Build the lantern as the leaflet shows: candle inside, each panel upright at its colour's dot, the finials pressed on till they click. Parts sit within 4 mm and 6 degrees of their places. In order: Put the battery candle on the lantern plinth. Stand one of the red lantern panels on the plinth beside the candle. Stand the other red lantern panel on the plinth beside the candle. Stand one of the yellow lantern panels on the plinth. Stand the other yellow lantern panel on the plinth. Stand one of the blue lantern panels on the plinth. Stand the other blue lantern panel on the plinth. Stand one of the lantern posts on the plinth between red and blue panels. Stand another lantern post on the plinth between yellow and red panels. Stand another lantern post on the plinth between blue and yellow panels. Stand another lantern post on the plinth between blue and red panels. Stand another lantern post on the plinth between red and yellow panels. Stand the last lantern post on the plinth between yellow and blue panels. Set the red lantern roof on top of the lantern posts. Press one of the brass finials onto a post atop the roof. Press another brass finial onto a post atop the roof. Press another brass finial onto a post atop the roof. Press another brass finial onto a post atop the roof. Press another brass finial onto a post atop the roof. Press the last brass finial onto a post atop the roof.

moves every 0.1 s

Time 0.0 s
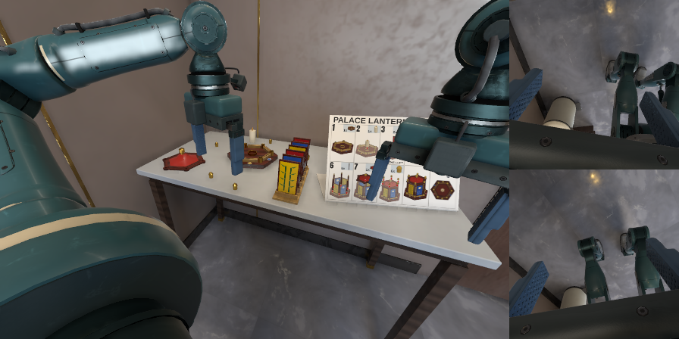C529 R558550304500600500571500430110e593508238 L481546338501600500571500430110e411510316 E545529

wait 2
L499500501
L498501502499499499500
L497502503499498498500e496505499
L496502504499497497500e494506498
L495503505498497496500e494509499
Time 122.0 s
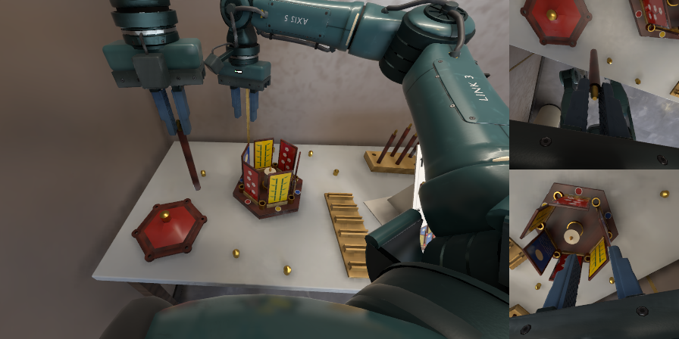C543 R493561364500600500409500542034e561516332 L468545322502600500600498510013e421494263 E472543

hold
R500500500
hold
R501497500
R501492500
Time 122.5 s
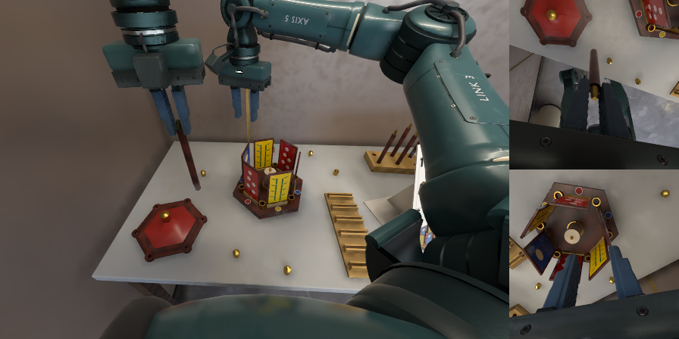C543 R494560364500600500409500542034e561516332 L468545322502600500600498510013e421494263 E472543

R505486503
R512482506
R519488509
R522502511
R519514510
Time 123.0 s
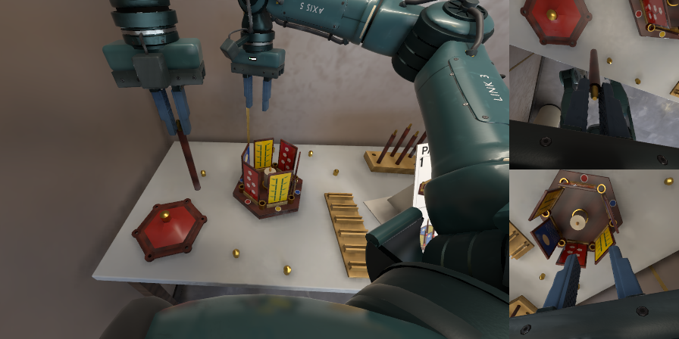C543 R501556368500600500409500542034e565515331 L468545322502600500600498510013e421494263 E472543

R510518505
R503514502
hold
R500502500
hold
hold
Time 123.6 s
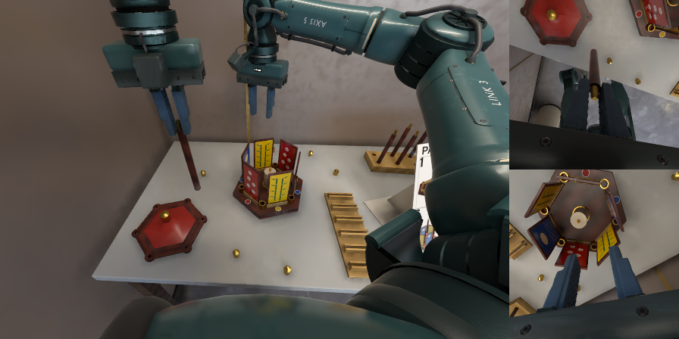C543 R503561369500600500409500542034e568517331 L468545322502600500600498510013e421494263 E472543

B500498499
B499493497
B499485494
B498478490
B498472487
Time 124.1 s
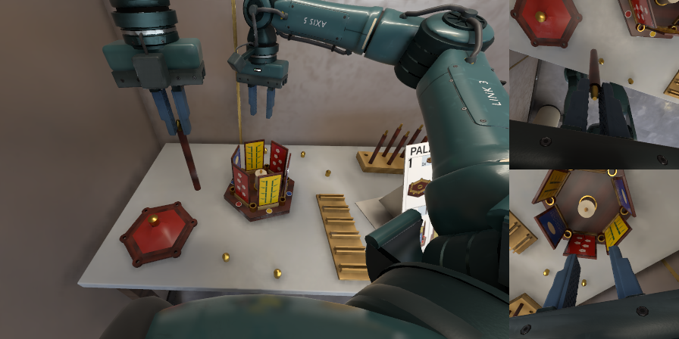C543 R503561369500600500409500542034e566517331 L468545322502600500600498510013e420494262 E472543

B497469486
B497468486
B497468486
B498471487
B498476489
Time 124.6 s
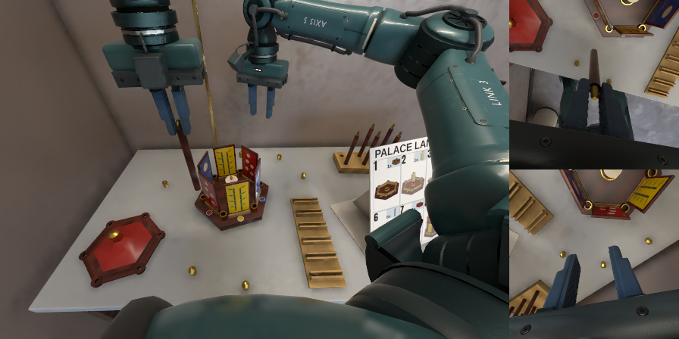C543 R503561369500600500409500542034e565517331 L468545322502600500600498510013e420494262 E472543

B498482491
R499499499 B499489495
hold
hold
hold
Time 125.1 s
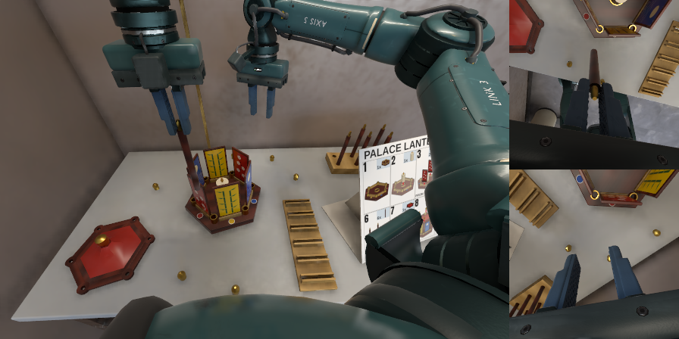C543 R503561369500600500409500542034e568517331 L468545322502600500599498510013e422494263 E472543

hold
hold
hold
hold
L499495501
L498489503
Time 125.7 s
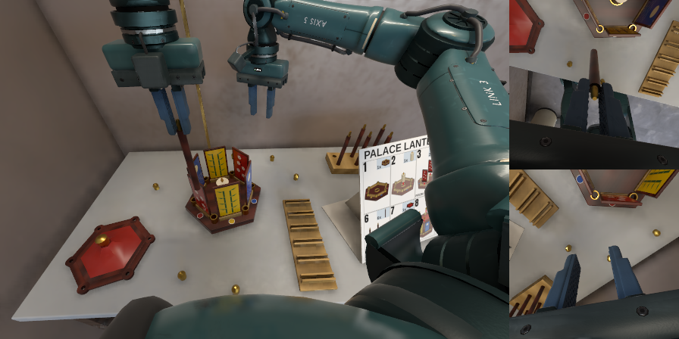C543 R503561369500600500409500542034e568517331 L468544322502600500600498510013e421494263 E472543

L492486511500499500500
L485487521
L478495532500497501500
L474504538500496501500
L474517537500496501500e516520519
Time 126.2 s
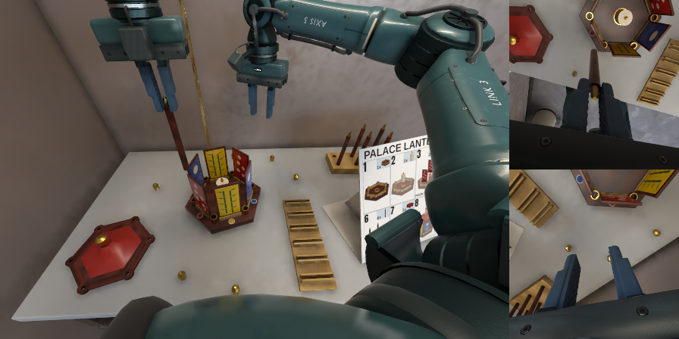C543 R503561369500600500409500542034e568517331 L459540335502600500599498514013e427498268 E472543

L477528532500496502500
L485539522
L492547512
L496551505501499500500e486517504
L498551501e486516503
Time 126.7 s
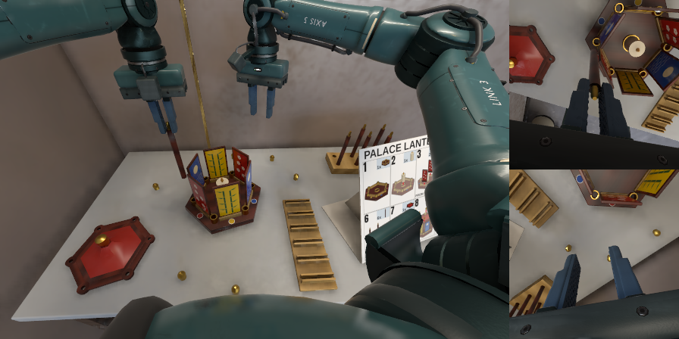C543 R503561369500600500409500542034e568517331 L452562345500600499598500518013e427510275 E472543

L500547500e490516503
L500541500e493516504
L500531500e495513503
L500520499e497508502
L500510500
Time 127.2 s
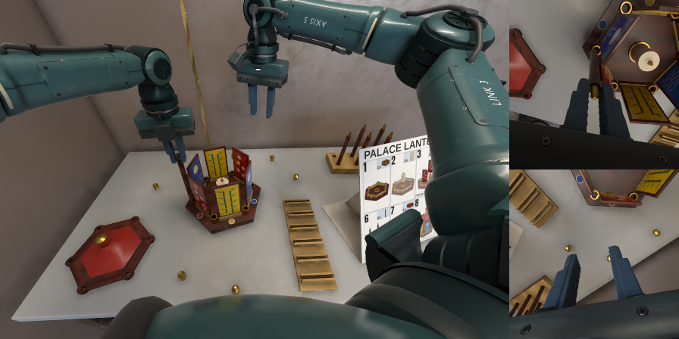C543 R503561369500600500409500542034e568517331 L452581345500600500598500518013e423517276 E472543

hold
hold
hold
L502502500500500499500
L504504501
L503505501500500499500
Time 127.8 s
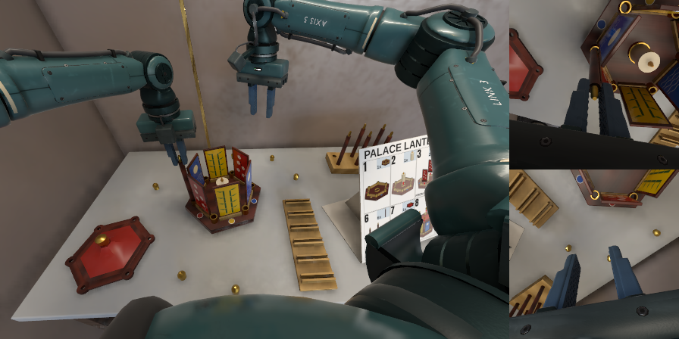C543 R503561369500600500409500542034e568517331 L452582345501600500598499518013e423518277 E472543

L502504501
L500504500
L500504500
hold
hold
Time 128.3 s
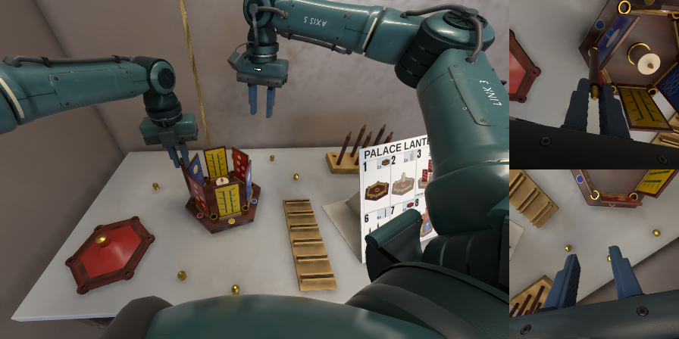C543 R503561369500600500409500542034e568517331 L453585345501600500598499518013e423519277 E472543

hold
L500505500
L500509500
L500511500
L500508500
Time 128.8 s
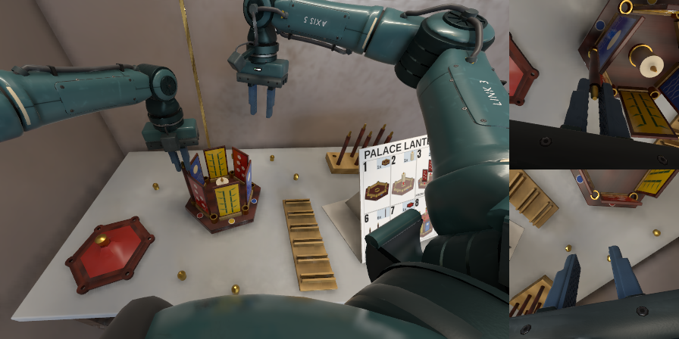C543 R503561369500600500409500542034e568517331 L453588345501600500598499518013e423521277 E472543

L500506500
L500504500500500500515
hold
hold
hold
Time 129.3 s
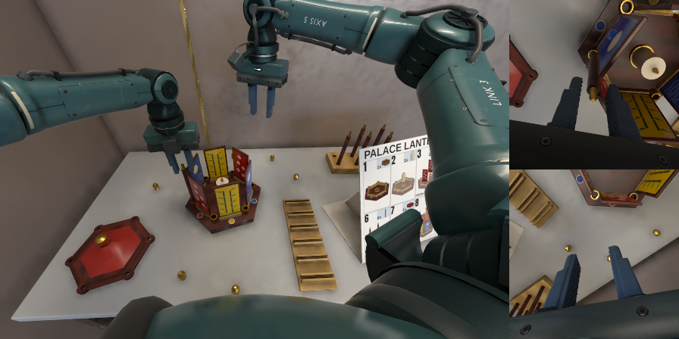C543 R503561369500600500409500542034e568517331 L453590345501600500598499518028e423522277 E472543

R501499500 L500499500
R503495501 L500495500
R508490503 L500490500
R521491506 L500484500
R535495510500499500500 L499479499
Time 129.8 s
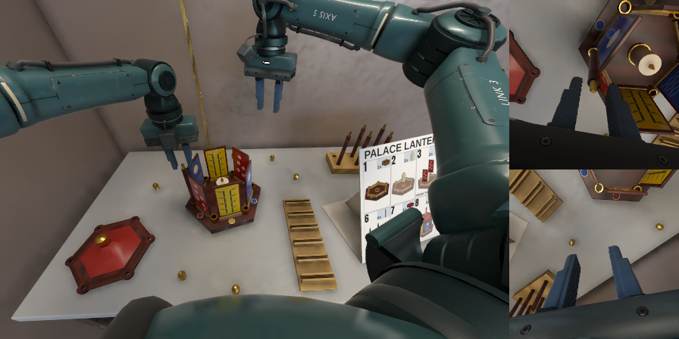C543 R510558371500600500409500541034e570517330 L453584345501600500598499518028e423520277 E472543

R546502514 L496473494e496481493
R551508516500498500500 L492469487
R552513515 L486470478
R552515515500498500500 L481474470
R551514515500498500500 L478479466500500501500
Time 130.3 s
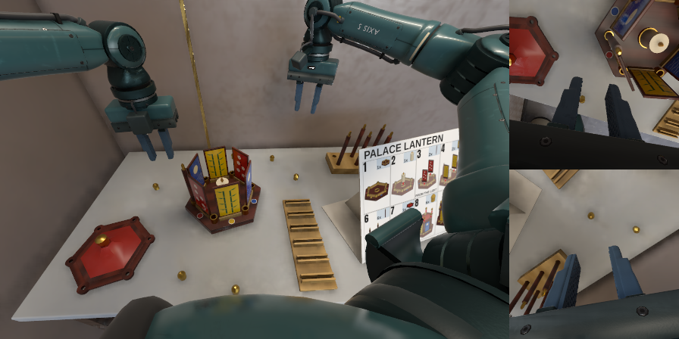C543 R537563380499600500408499538034e586523325 L446570335501600500598499518028e414509269 E472543

R552514516500498499500 L477484465e470481471
R552515516500498499500 L480493469e475486474
R551516515500498500500 L483501474
R551517515500498500500 L489508483
R549518515 L495511492499500500500
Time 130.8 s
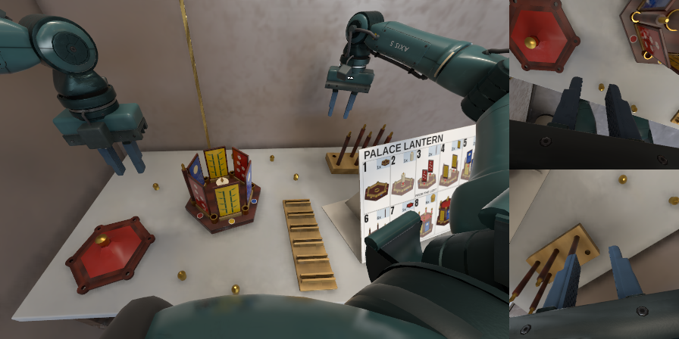C543 R565572388500600499406500535034e595528321 L437569322500600501598499518028e401503257 E472543

R545522514500499500500
R539524512 L500503500
R526522508501499499500e502504500
R513517504e502501498
R504509502 L499500500
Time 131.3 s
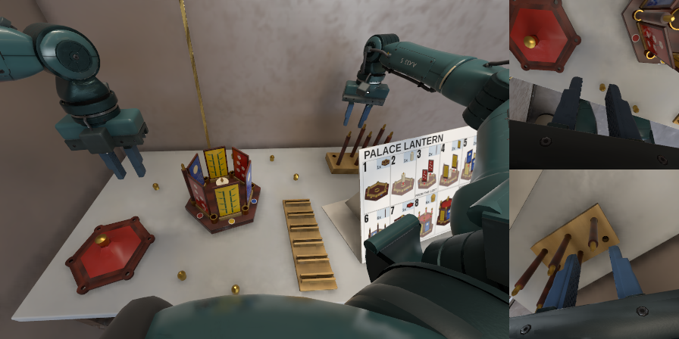C543 R580583393500600500406500534034e597531320 L437570321500600500598500518028e401504257 E472543

hold
R500500500
hold
R500501500
R500506500
R501513500
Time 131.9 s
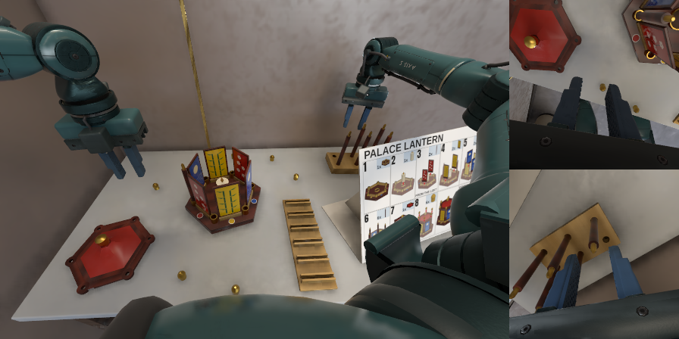C543 R580585393500600500406500534034e597532320 L437570321500600500598500518028e401504257 E472543

R501519500
R500521500
R500517500
R500511500
R500505500
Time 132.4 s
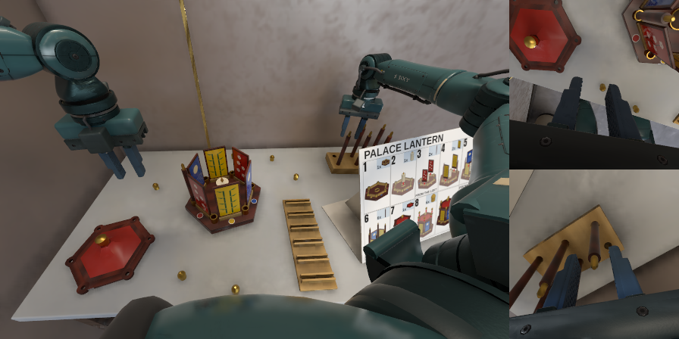C543 R580593393500600500406500534034e597534320 L437570321500600500598500518028e401504257 E472543

hold
hold
R499500500500500500466
hold
R500500500
hold
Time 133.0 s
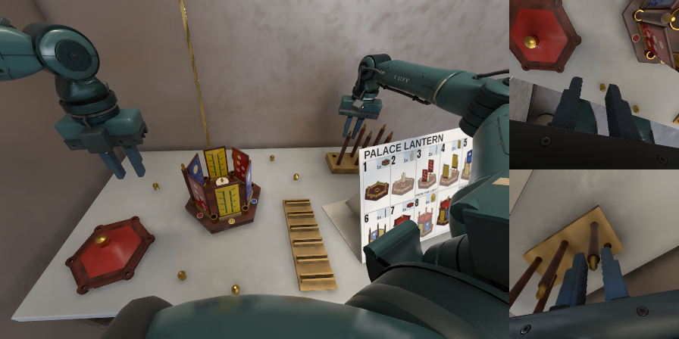C543 R580593393500600500406500534014e597534320 L437570321500600500598500518028e401504257 E472543

hold
hold
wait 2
R500496500
R500491500
R500485500
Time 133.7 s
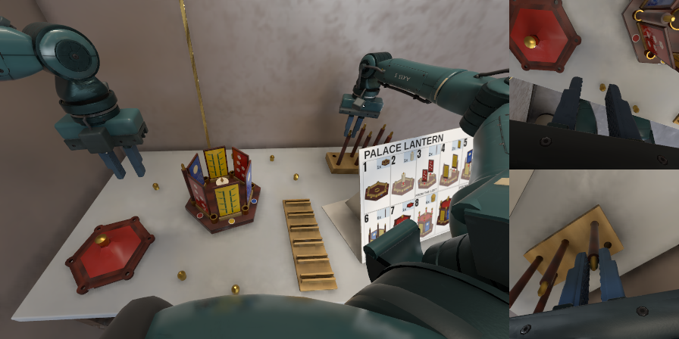C543 R580591393500600500406500534013e597534320 L437570321500600500598500518028e400504257 E472543

R498480500
R489477499
R478477497
R463481495
R452486494
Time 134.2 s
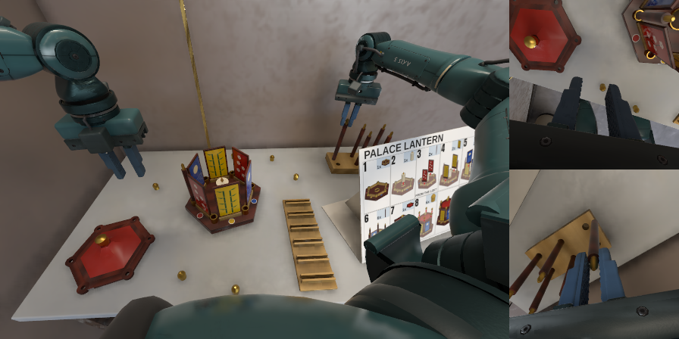C543 R571580392500600500406500534013e595531321 L437570321500600500598500518028e400504257 E472543

R446491493
R445494493
R445496492e480490511
R445497492e477491512
R445497493e474494513
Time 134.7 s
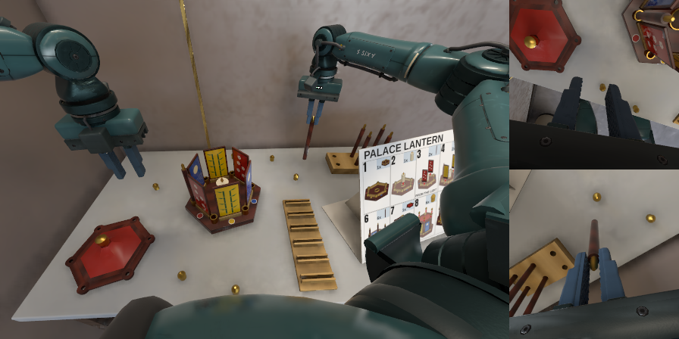C543 R541577388500600500406500534013e585527327 L437570321500600500598500518028e401504257 E472543

R444498493e471495513
R445497493
R445497493
R445497493
R445498493
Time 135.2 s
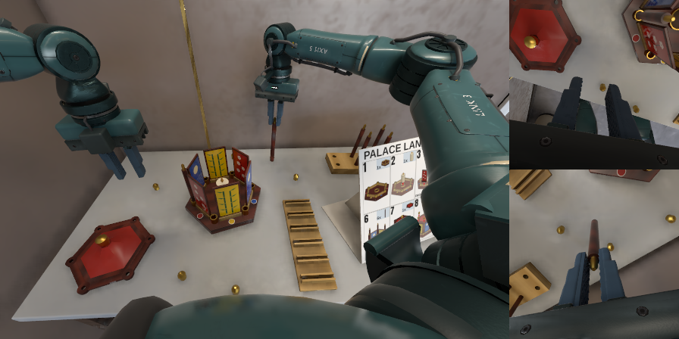C543 R514576384500600500406500534013e567525333 L437570321500600500598500518028e400504257 E472543

R445499493
R446500493
R449505493501500500500
R455510494
R469513496
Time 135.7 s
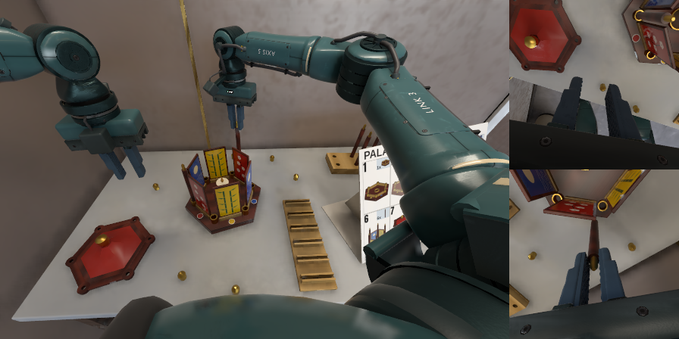C543 R483578379501600500406501534013e544525336 L437570321500600500598500518028e401504257 E472543

R484514498
R495509499
R499503500
hold
hold
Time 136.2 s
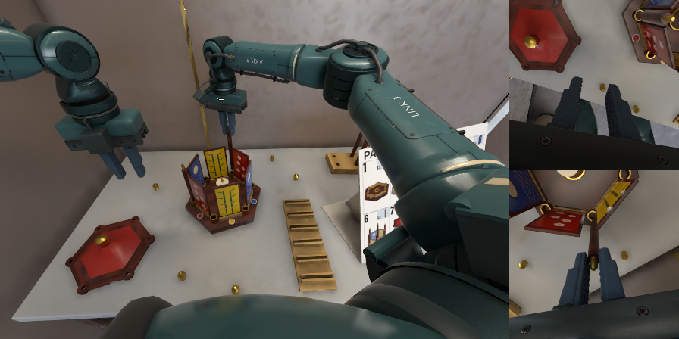C543 R479582379500600500406500534013e541527336 L437570321500600500598500518028e401504257 E472543

R499501495
R498502491
R499503493
R500504497
R500504500
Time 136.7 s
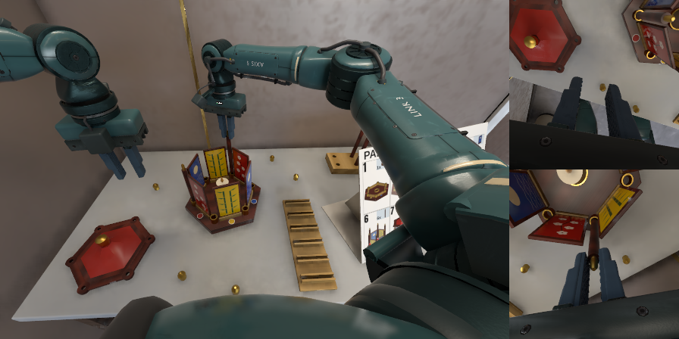C543 R479583376500600500406500534013e542527336 L437570321500600500598500518028e400504257 E472543

R500504500
R500504500
R500504500
hold
R500501500
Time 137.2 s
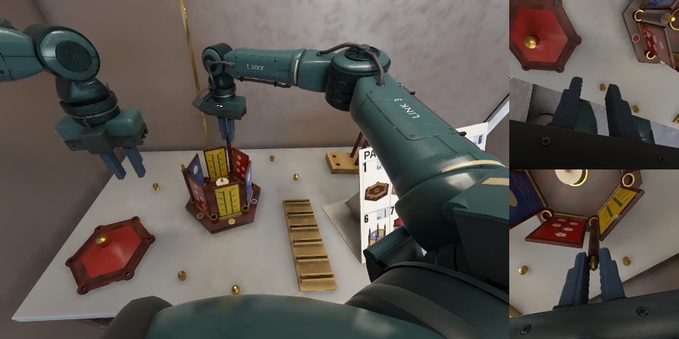C543 R479585376500600500406500534013e542528336 L437570321500600500598500518028e400504257 E472543

hold
hold
R500505500
R500509500
R500510500
R500508500
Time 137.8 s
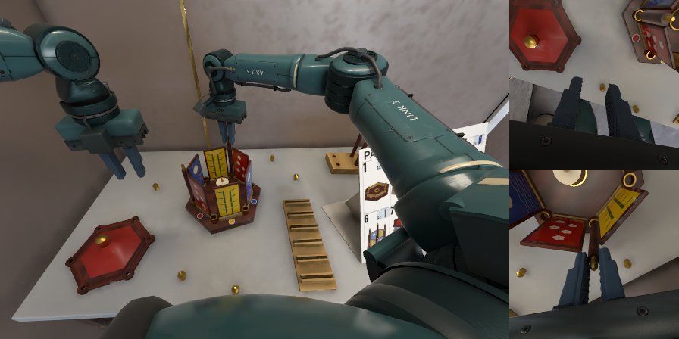C543 R479588376500600500406500534013e542530336 L437570321500600500598500518028e400504257 E472543

R500506500
R500504500500500500515
R500502500
hold
hold
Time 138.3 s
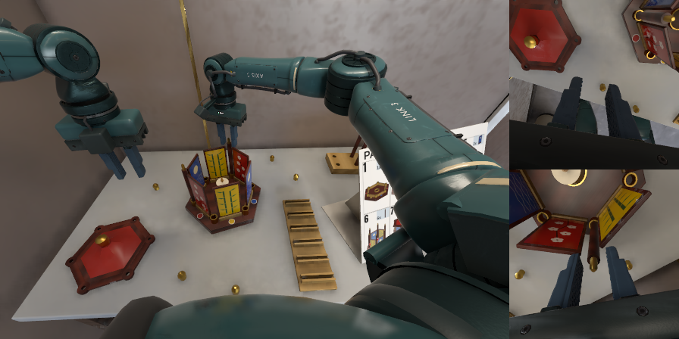C543 R479590376500600500406500534028e542531336 L437570321500600500598500518028e400504257 E472543

hold
R500496500
R500491500
R500483500e500489498
R502478500500500500506
R511476502
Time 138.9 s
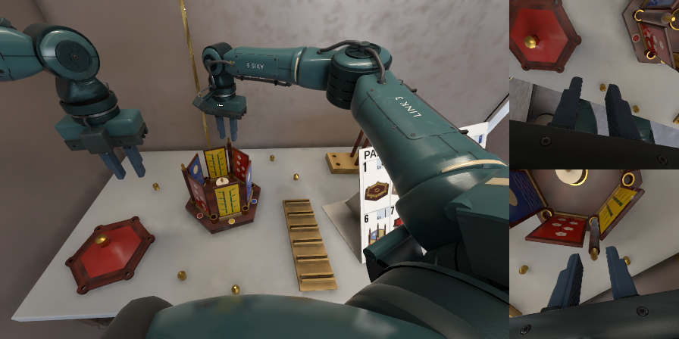C543 R479583376500600500406500534028e542527336 L437570321500600500598500518028e401504257 E472543

R524477503
R538483505
R547489506
R552495507499500500500
R553498507
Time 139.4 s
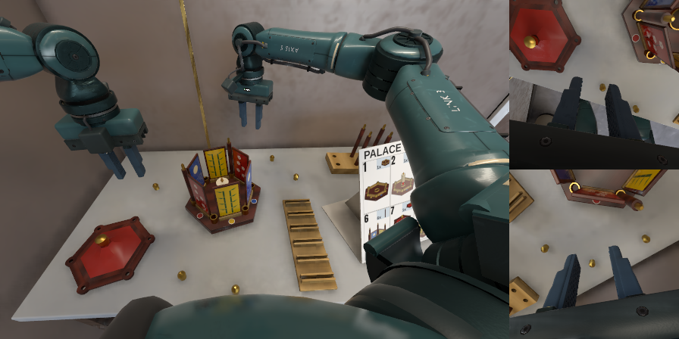C543 R499575379500600500406500534034e560524335 L437570321500600500598500518028e400504257 E472543

R553500507
R552500507
R552500507
R552500507
R552501507e530502486
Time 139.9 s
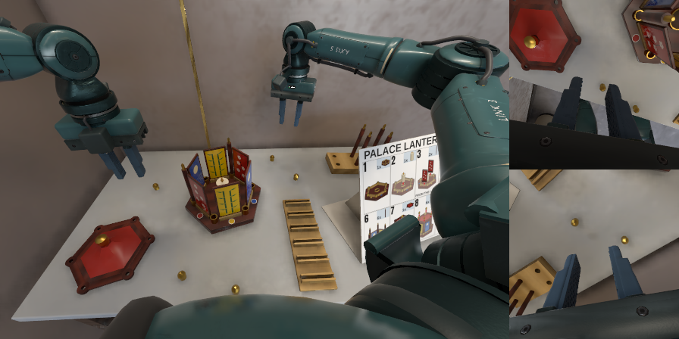C543 R528575383500600500406500534034e580526329 L437570321500600500598500518028e400504257 E472543

R552501507500500500500
R552500507
R553500507
R553501507
R552501507
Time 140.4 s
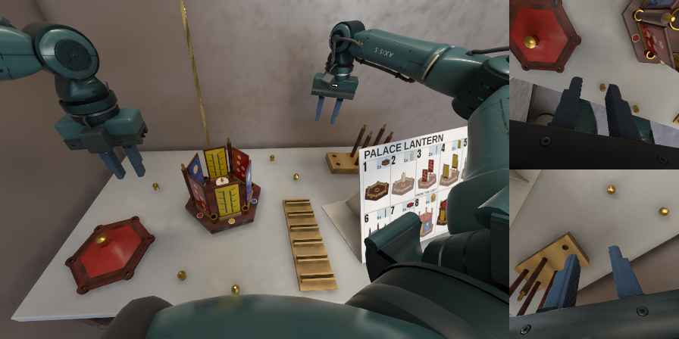C543 R556575387500600500406500534034e593528322 L437570321500600500598500518028e400504257 E472543

R552500507
R552501507
R552503506
R551505506
R547509506500500500500
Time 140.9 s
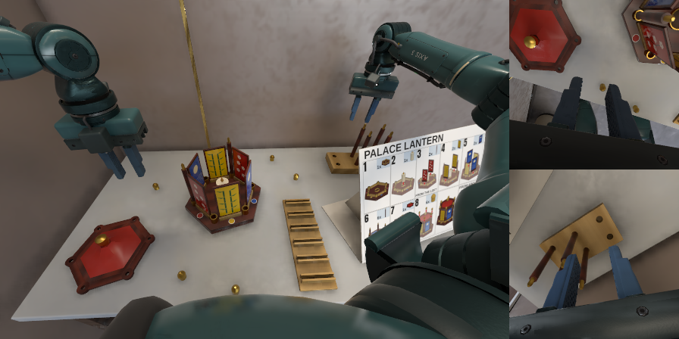C543 R584576391500600500406500534034e599531318 L437570321500600500598500518028e400504257 E472543

R540513506
R527515504
R514514502
R505509501
R501503500
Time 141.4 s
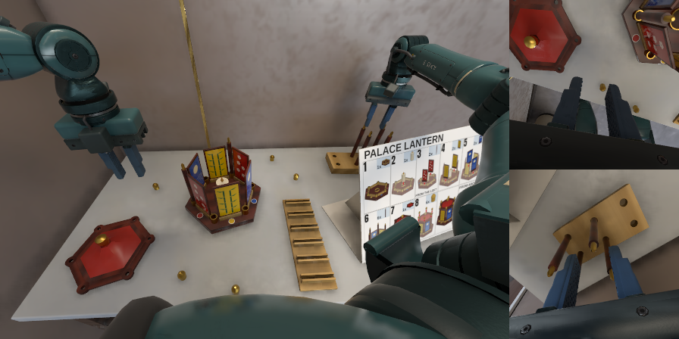C543 R597583393500600500406500534034e599533318 L437570321500600500598500518028e400504257 E472543

hold
hold
R500506500
R500512501e500500499
R501518501
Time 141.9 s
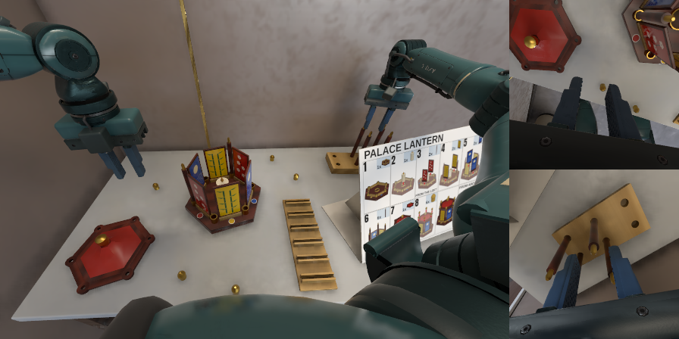C543 R597586393500600500406500534034e599534318 L437570321500600500598500518028e401504257 E472543

R501520501
R500518500
R500511499
R500505500
hold
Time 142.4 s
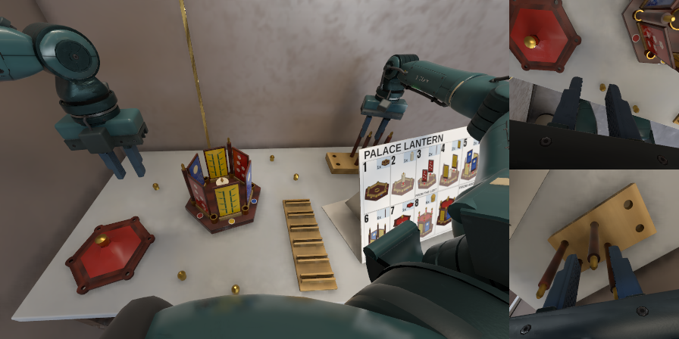C543 R597593393500600500406500534034e599536318 L437570321500600500598500518028e401504257 E472543

hold
R500500500500500500466
hold
hold
hold
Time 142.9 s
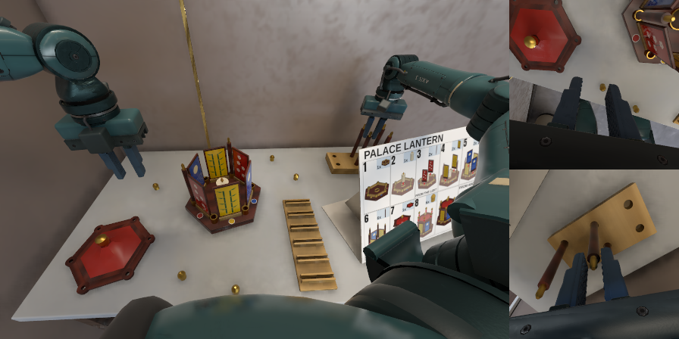C543 R597593393500600500406500534014e599536318 L437570321500600500598500518028e401504257 E472543

hold
hold
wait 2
R500496500
R500491500
R500485500
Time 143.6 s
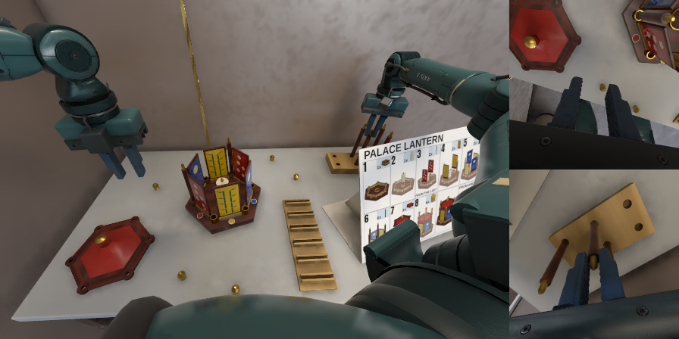C543 R597591393500600500406500534013e599535318 L437570321500600500598500518028e401504257 E472543

R500479500
R499472500
R499465500
R500457500
R500450500
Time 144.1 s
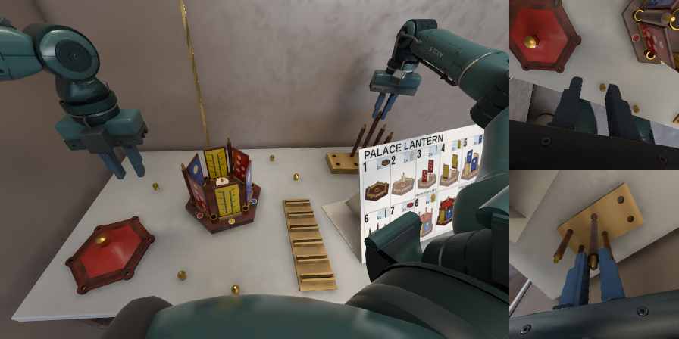C543 R597572393500600500406500534013e598530318 L437570321500600500598500518028e401504257 E472543

R500447500
R499446500
R496447500
R490449499
R477458497500499500500
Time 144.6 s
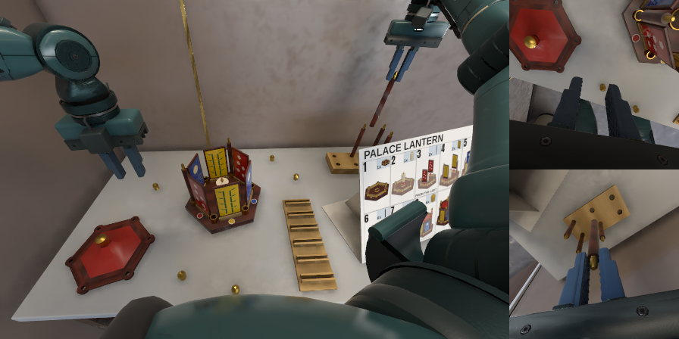C543 R594544393500600500406500534013e587518323 L437570321500600500598500518028e401504257 E472543

R463470495500498500500e492484499
R454484493499498499500
R449493492499498500500
R447500492500497501500
R446502492500497501500
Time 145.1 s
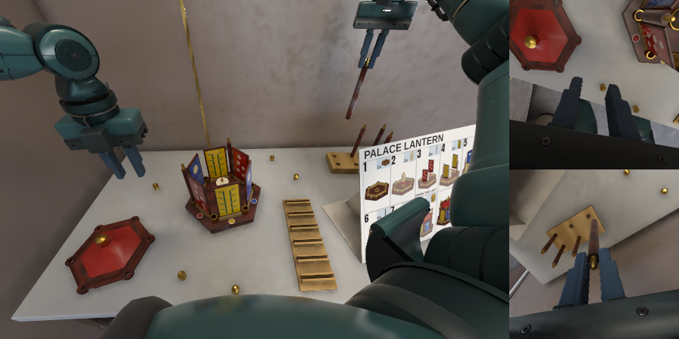C543 R568537388500600500404500529013e586514322 L437570321500600500598500518028e401504257 E472543

R446503492500497501500e493495502
R446502491500497501500e490492503
R446502491500497500500e486494505
R446503492500497500500e481495508
R446502492500497501500
